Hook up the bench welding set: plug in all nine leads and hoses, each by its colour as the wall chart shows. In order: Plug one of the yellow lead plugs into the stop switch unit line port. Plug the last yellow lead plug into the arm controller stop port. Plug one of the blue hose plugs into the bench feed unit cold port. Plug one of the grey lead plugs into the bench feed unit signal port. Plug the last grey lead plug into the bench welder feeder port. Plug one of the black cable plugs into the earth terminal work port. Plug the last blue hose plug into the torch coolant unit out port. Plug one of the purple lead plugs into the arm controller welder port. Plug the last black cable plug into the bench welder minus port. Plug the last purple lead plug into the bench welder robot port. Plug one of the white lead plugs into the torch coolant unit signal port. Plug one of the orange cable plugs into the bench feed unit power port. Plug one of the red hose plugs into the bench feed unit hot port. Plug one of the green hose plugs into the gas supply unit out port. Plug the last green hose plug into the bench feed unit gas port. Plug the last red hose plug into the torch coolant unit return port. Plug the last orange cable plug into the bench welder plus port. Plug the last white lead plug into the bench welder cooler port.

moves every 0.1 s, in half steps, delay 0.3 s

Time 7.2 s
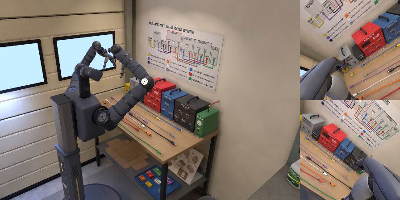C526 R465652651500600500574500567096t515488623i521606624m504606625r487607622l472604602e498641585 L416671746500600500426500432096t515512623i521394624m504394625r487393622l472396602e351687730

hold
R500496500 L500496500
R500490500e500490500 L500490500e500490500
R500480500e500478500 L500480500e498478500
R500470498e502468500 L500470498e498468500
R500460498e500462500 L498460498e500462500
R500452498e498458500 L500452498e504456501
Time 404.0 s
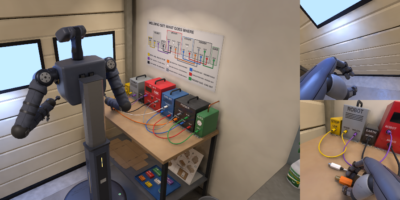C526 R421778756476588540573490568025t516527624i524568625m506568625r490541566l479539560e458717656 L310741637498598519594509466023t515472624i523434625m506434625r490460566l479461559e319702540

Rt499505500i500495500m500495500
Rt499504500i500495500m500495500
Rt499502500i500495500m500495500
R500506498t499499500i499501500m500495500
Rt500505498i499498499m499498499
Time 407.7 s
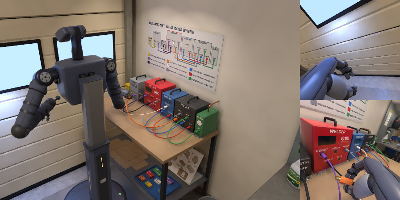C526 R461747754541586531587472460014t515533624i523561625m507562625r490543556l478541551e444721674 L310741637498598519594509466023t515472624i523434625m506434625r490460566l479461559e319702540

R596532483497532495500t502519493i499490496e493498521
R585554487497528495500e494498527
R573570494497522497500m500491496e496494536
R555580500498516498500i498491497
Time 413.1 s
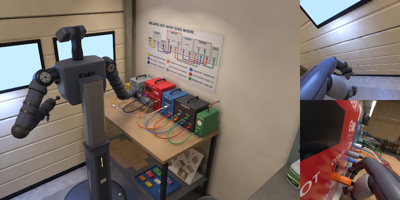C526 R511769757556583507560466428025t515527624i524566625m507567625r490542558l478541552e448713699 L310741637498598519594509466023t515472624i523434625m506434625r490460566l479461559e319702540

R492492498r500500502l500500502
R485484494r500500502
R471476485
R454470475r500499501l500500501
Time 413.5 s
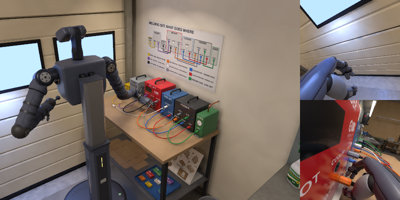C526 R510769757556583507560466428027t515526624i524568625m507567625r490541563l478540557e447714698 L310741637498598519594509466023t515472624i523434625m506434625r490460566l479461559e319702540

R441476462r500499501
R434482450
R453490463r500500501
R483498486
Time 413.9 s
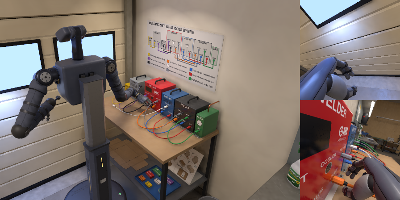C526 R504764754555583507560466428027t515526624i524568625m507567625r490541565l478539559e445717692 L310741637498598519594509466023t515472624i523434625m506434625r490460566l479461559e319702540

hold
hold
hold
hold
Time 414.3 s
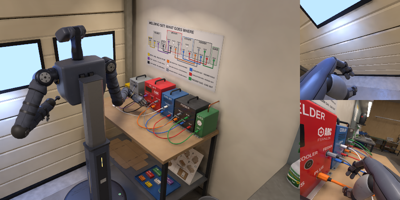C526 R494762746555583507560466428026t515526624i524568625m507567625r490540566l478539559e440720683 L310741637498598519594509466023t515472624i523434625m506434625r490460566l479461559e319702540

R498498498
hold
R500498500
hold
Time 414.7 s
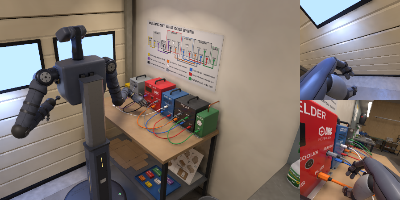C526 R494762747556583507560466428027t515526624i524568625m507567625r490540566l478539559e440720683 L310741637498598519594509466023t515472624i523434625m506434625r490460566l479461559e319702540

R500500500
hold
R491500502500494502500t500502500i500501500m500499500
R468500507501480506500t501508499i499498500m500497499r500500499
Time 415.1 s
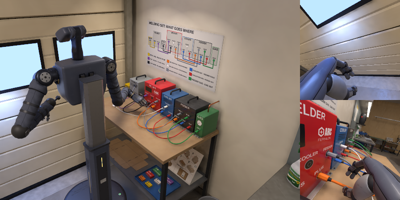C526 R494762747556583507560466428027t515526624i524568625m507567625r490540566l478539559e440720683 L310741637498598519594509466023t515472624i523434625m506434625r490460566l479461559e319702540

R451500509502468509500t500502500i500501501m500499500r499500500
R444498510502464511500t500508498i500496500m500496499r500500499l501500499
R442498511502464511500t499497500i500498500m500500501r500500501l501500500
R443500514502464511500
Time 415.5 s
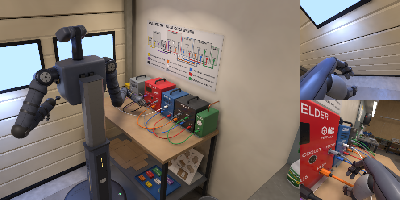C526 R488762748551585515571468437021t516531624i523567625m507565625r490540566l478539559e439722678 L310741637498598519594509466023t515472624i523434625m506434625r490460566l479461559e319702540

R445500514500464510500t500495501
R445500514498464510500m500501500
R445498514498464510500
R445498514498464510500e536494479
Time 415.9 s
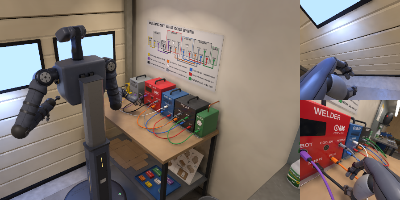C526 R477762751540588526586474456021t515529624i523565625m507565626r490540566l479539559e438723670 L310741637498598519594509466023t515472624i523434625m506434625r490460566l479461559e319702540

R447498515498464510500e562488490
R449500515496464509500e568484499
R447500517494464509500e558484505
R447500517494464509500e538488505
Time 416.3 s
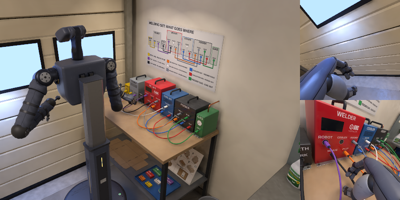C526 R462761755523591534597481485023t515528624i523565625m507566626r490540567l479539559e445722664 L310741637498598519594509466023t515472624i523434625m506434625r490460566l479461559e319702540

R447500515494464509500e522494501
R445498514494464509500e507498497
R445498516492464508500e502500500
R447498518492462506500
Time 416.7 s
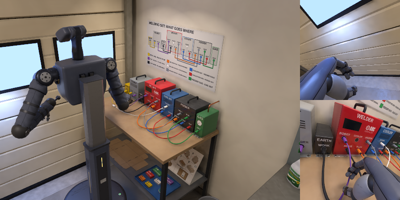C526 R450762759508594534598487513023t515528624i523565625m507566626r490540567l479539559e453719665 L310741637498598519594509466023t515472624i523434625m506434625r490460566l479461559e319702540

R448500519492462506500
R449500517490464506500
R447498517491464504500
R445498516493464505500
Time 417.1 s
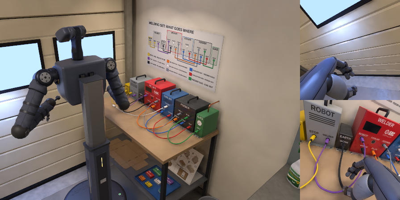C526 R437761762494596528591494541023t515528624i523565625m507566626r490540567l479539559e455719666 L310741637498598519594509466023t515472624i523434625m506434625r490460566l479461559e319702540

R454498514493470505500
R475498509495484503500
hold
hold
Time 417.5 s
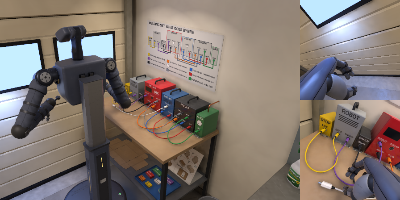C526 R426761765485597519578499563023t515528624i523565625m507566626r490540567l479539559e457718671 L310741637498598519594509466023t515472624i523434625m506434625r490460566l479461559e319702540

hold
hold
R478524526492496492500e478502544
R458550548483494484500e452504577
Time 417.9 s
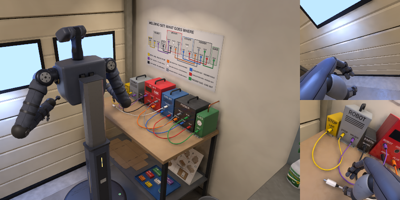C526 R425761766484597518577500564023t515528624i523565625m507566626r490540567l479539559e457718672 L310741637498598519594509466023t515472624i523434625m506434625r490460566l479461559e319702540

R466562539487496487500
R484564517493498494500
R498552502
R501536496
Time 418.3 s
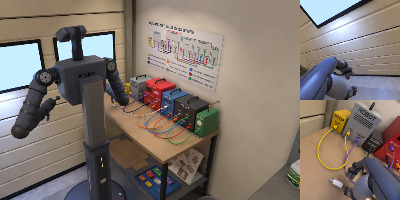C526 R420768772491599511575500566023t515528624i523565625m507566626r490540567l479539559e452718680 L310740637498598519594509466023t515472624i523434625m506434625r490460566l479461559e319702540

R501518496
R500506500
hold
hold
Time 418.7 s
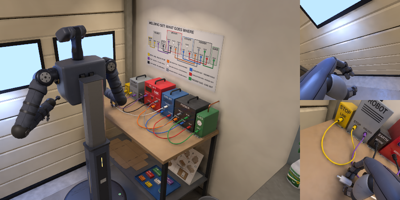C526 R419778773492599509574500567023t515528624i523565625m507566625r490540567l479539559e447719683 L310740637498598519594509466023t515472624i523434625m506434625r490460566l479461559e319702540

Rt500504500i500496500m500497501
Rt500505500m500496501
Rt500505500i500495500
Rt500504500i500495500m500496500
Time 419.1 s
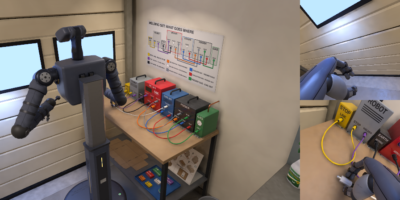C526 R419778773492599509575500567021t515528624i523564625m506565625r490540567l479539559e447719683 L310741637498598519594509466023t515472624i523434625m506434625r490460566l479461559e319702540

Rt500502500i500495500m500496500
Rt500501500i500499500m500500501
Rt501509497i499497498m500498499r500500499
Rt502516495i499493497m499495498r500500497l500500497
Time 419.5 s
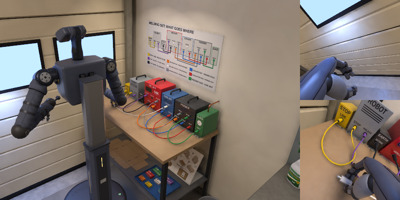C526 R419778773492599509574499567013t515532625i524560626m507561625r490540567l479539559e447719683 L310741637498598519594509466023t515472624i523434625m506434625r490460566l479461559e319702540

Rt502521492i498490496m499492496
Rt502519493r500500497
Rr500500497l501500498
Rr500500497l501501498
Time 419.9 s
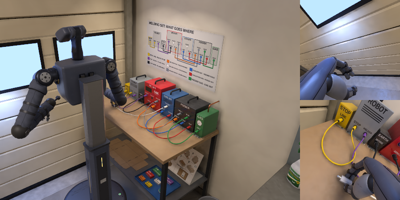C526 R419778773492599509574500567011t515534624i524560625m506560624r490540564l479540557e447719683 L310741637498598519594509466023t515472624i523434625m506434625r490460566l479461559e319702540

Rr500500497l501501498
R500500498r500500497l500500498
R500486498
R502464498500502500500r500501497l500500498
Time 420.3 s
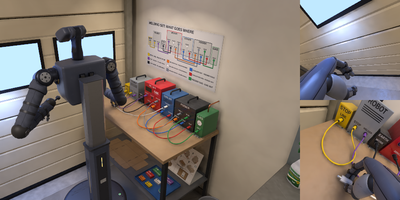C526 R419778773492599509574500567010t515534624i523560625m506560624r490540561l479540555e447719683 L310741637498598519594509466023t515472624i523434625m506434625r490460566l479461559e319702540

R511444498500510502500
R519436498497520505500e506496508
R525442500494528507500r500501499l500501499
R529454500494532507500
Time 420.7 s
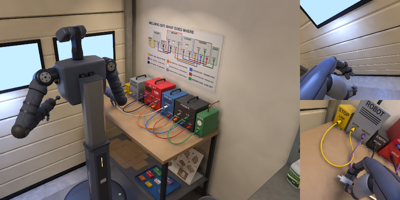C526 R419773773492599509575500566010t515534624i523560625m506560624r490540558l479540552e447719683 L310741637498598519594509466023t515472624i523434625m506434625r490460566l479461559e319702540

R529464498494534507500
R529466498496534507500t502518494r499501499
R531466497496534509500
R531468497496534509500
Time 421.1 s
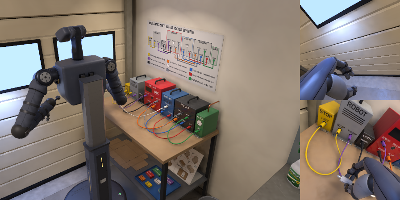C526 R425762772489599508588506548010t515534624i523560625m506560624r490541557l478541551e447719684 L310741637498598519594509466023t515472624i523434625m506434625r490460566l479461559e319702540

R531472497496534507500
R532474495498534508500
R534474495498534508500
R536474494498534508500e495498513
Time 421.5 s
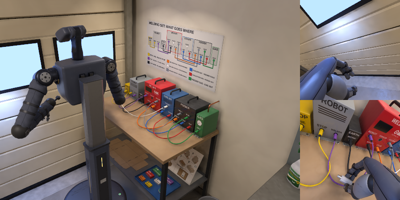C526 R432754772484598509596514523010t515534624i523560625m506560624r490542556l478541551e444719686 L310741637498598519594509466023t515472624i523434625m506434625r490460566l479461559e319702540

R539476492500534508500e500498510
R543478491500534510500
R546482488500534510500
R549484485502536509500
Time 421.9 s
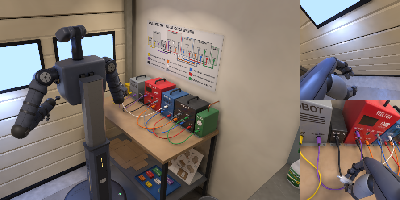C526 R440748770480597514598521494010t515534624i523560625m506560624r490542556l478541551e442719689 L310741637498598519594509466023t515472624i523434625m506434625r490460566l479461559e319702540

R555488482503534507500e491502496
R562490479503534507500e476504497
R570496473502534509500e481504494
R577502466505534507500e503504488
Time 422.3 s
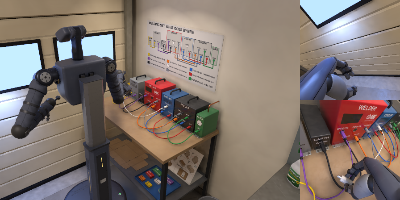C526 R451744767477595521591529469010t515534624i523560625m506560624r490542556l478541551e440719689 L310740637498598519594509466023t515472624i523434625m506434625r490460566l479461559e319702540

R587508462505534507500
R593514462505532507500
R596518465505532505500
R595520471505532505500
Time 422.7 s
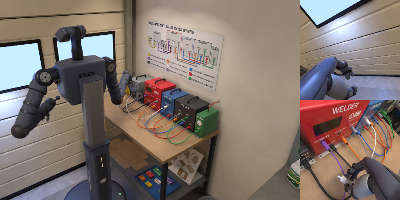C526 R468745760477593530578536448010t515534624i523560625m506560624r490542556l478541551e439720687 L310741637498598519594509466023t515472624i523434625m506434625r490460566l479461559e319702540

R588528485503526505500
R576532499503520503500
R545520502502512500500
R514506501
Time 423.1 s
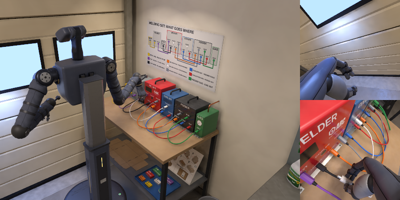C526 R489749755480590538562541433010t515534624i523560625m506560624r490542556l478541551e444719686 L310741637498598519594509466023t515472624i523434625m506434625r490460566l479461559e319702540

Rt501518493i499489496m500492497r500501500
hold
hold
hold
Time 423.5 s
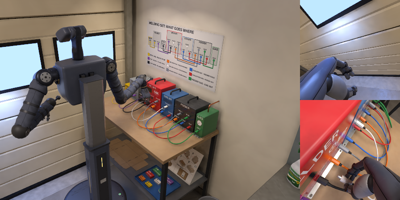C526 R495752755482590540558542431010t515534624i523560625m506560624r490542556l478541551e446718688 L310741637498598519594509466023t515472624i523434625m506434625r490460566l479461559e319702540

hold
hold
R500500500
hold
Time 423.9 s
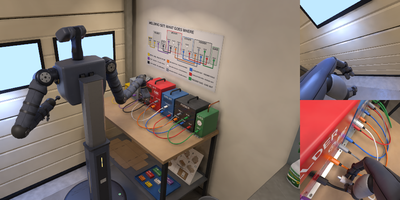C526 R495752755482590540558542431010t514534624i524559625m507560625r490543556l478541551e446718688 L310741637498598519594509466023t515472624i523434625m506434625r490460566l479461559e319702540

hold
hold
R521498517497504503500e524486522
R540498532495508505500
R540498532
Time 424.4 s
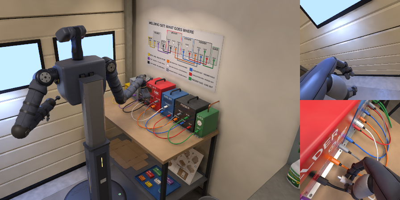C526 R495752755482590540558542431010t514534624i524559625m507560625r490543556l478541551e446718688 L310741637498598519594509466023t515472624i523434625m506434625r490460566l479461559e319702540

R528500523498502502500
R517498514
R509498506t503518494i498490497m499491496
R507498504
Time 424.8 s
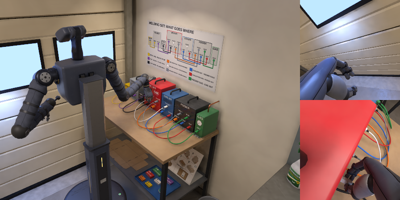C526 R502752761481591538555542427010t514534624i524559625m507560625r490543556l478541551e453713696 L310740637498598519594509466023t515472624i523434625m506434625r490460566l479461559e319702540

R507500506
R508500508
R510500509
hold
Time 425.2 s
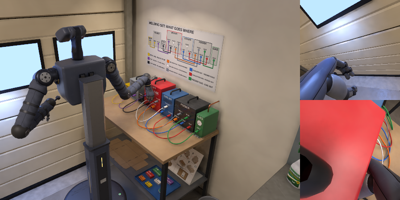C526 R504752762481591538555541427010t514534624i524559625m506560625r490543556l478541551e454712697 L310741637498598519594509466023t515472624i523434625m506434625r490460566l479461559e319702540

hold
R503500503502500500500t506518494
hold
R503498505t507522492i498489496m500489495
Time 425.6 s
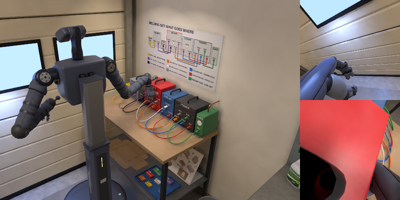C526 R505752763481591537555541427010t513534624i524559625m506560625r490543556l478541551e455711698 L310741637498598519594509466023t515472624i523434625m506434625r490460566l479461559e319702540

R506498510t508530487i497485494m499485493
R509498514t508531486i497484493
R511496517t508532485i497483493m499484492
R512496517i498483493
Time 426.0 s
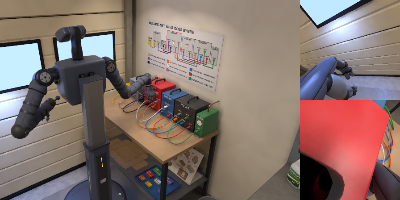C526 R505752763481591538554542427010t513534624i523559625m506560625r490543556l478541551e455711698 L310741637498598519594509466023t515472624i523434625m506434625r490460566l479461559e319702540

R514498518
R516498518
hold
Rt506531485m499485493
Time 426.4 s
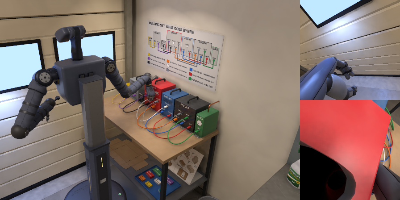C526 R506752764480591537554542427009t512535624i522559625m506560625r490543556l478541551e456710700 L309741637498598519594509466023t515472624i523434625m506434625r490460566l479461559e319702540

hold
hold
R500500502t507527488i498485494m499486494
R492502490t507525490i498486495m499487495
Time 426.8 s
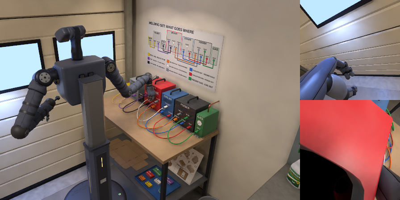C526 R507752765480591537554542427009t512535623i523559625m507560625r490543556l478541551e456709701 L309741637498598519594509466023t515472624i523434625m506434625r490460566l479461559e319702540

R492504490t506523491i498487495m499488495
Rt504522491i498488495m499489495
Rt504522492i498488496m499490495
Rt503521492i498489496
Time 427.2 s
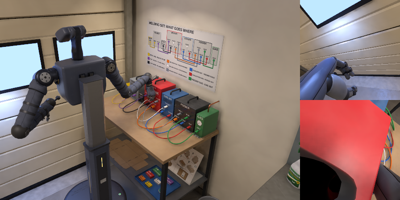C526 R506752764481590539554542428010t513535624i524559626m507560625r490543556l478541551e455711699 L310740637498598519594509466023t515472624i523434625m506434625r490460566l479461559e319702540

Rt502516495i498492497m499493497
Rt500506498i499497499m500498499
Rt500499500i500501500m500501500
Rt500498500i500502500m500502500
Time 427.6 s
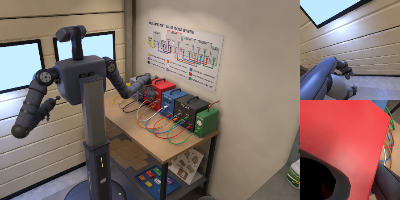C526 R506752764481590539555542428010t514534624i524559626m507560625r490543556l478541551e455711699 L310741637498598519594509466023t515472624i523434625m506434625r490460566l479461559e319702540

Rt499498500i500503500m500503500
Rt499497500i500504500m500504500
Rt500496500i500505500r500499502l500500503
Rt501497500i500503500m499502500r500498506l500499503
Rt501499500r500499504l501498506
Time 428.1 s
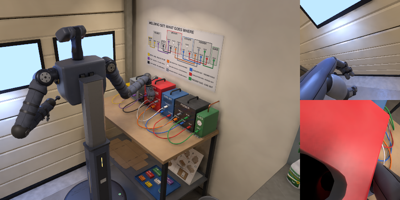C526 R505752764481590538554542427017t514531624i524562626m507563625r490543556l478541551e455711698 L310741637498598519594509466023t515472624i523434625m506434625r490460566l479461559e319702540

hold
Rr500500502l500500503
Rl500500502
R500498500r500500502l500500502
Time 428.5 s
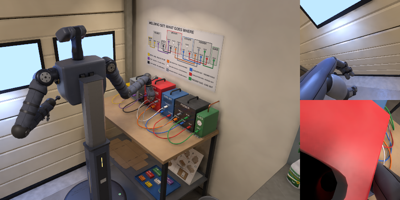C526 R505752764481590538554542427023t514528624i524566626m506566625r490541561l479540556e455711698 L310741637498598519594509466023t515472624i523434625m506434625r490460566l479461559e319702540

R501488494r500500502
R499478485r500500502
R488472473
R476470462r500499501
